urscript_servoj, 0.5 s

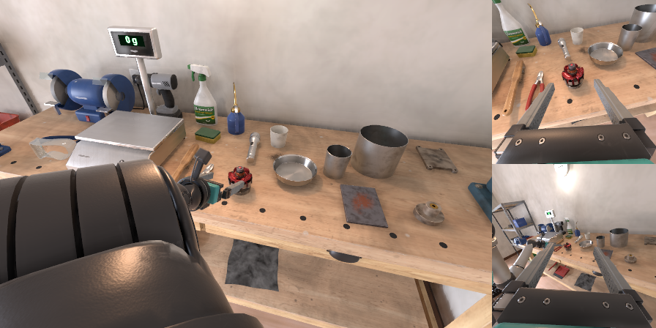R joints 22 32 0 114 -68 75 -28, 381 -64 354, 13 99 -7, 94 -15 -31, 80. L joints -10 -5 66 126 34 -61 154, 254 523 127, 70 53 -48, 60 -80 0, 80. Torso joints 368. Camera 54 75 552, 40 69 -61, 86 -51 0
servoj([0.3761, 0.5639, -0.0066, 1.9846, -1.1931, 1.3008, -0.4908]) # right
rq_move(0) # right
servoj([-0.1799, -0.0917, 1.1517, 2.1995, 0.5888, -1.0581, 2.6815]) # left
rq_move(0) # left
set_torso([0.368])

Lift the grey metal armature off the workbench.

servoj([0.3785, 0.5641, -0.0070, 1.9853, -1.1924, 1.3005, -0.4883]) # right
servoj([-0.1121, -0.0706, 1.1380, 2.0594, 0.5454, -0.9923, 2.6398]) # left
